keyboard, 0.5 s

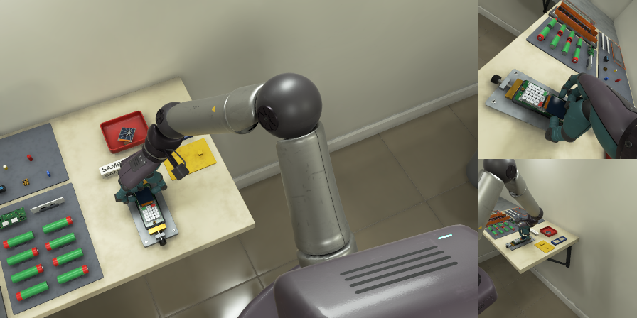R -188 1070 508, 7 99 -10, -92 3 -39, 24, tips 16 19 106, 17 72 107, 7 44 69, -10 41 62, -21 40 56. Base. Camera 1089, 3 87 50, 100 -3 0

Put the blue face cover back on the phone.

> a6 r23 w13 k1 q1 z10 thumb 0 -5 3 index -2 8 3 middle 0 0 4 ring 0 0 2 little 0 -1 2
